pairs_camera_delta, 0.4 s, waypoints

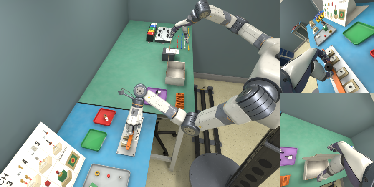R 244 -343 1139, 0 74 67, -76 -44 48, 96, tips 15 -12 123, 21 106 124, 4 106 125, -13 107 122, -28 104 102. L -46 191 1005, -1 73 68, 28 -65 70, 37, tips 15 -21 125, 24 -72 125, 6 -72 125, -10 -41 66, -22 -39 60. Camera 886, 0 -74 -67

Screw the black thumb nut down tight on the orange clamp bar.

R: position x=+1 y=-1 z=+1 rotation rx=-0.1 ry=+0.0 rz=+0.0 | L: position x=+2 y=-1 z=+2 rotation rx=+0.0 ry=-34.3 rz=-32.1 grip=-9 thumb thumb_x=+0 thumb_y=-6 thumb_z=+0 index index_x=+0 index_y=+4 index_z=+0 middle middle_x=+0 middle_y=+5 middle_z=+0 ring ring_x=+0 ring_y=+0 ring_z=+0 little little_x=+0 little_y=+0 little_z=+0
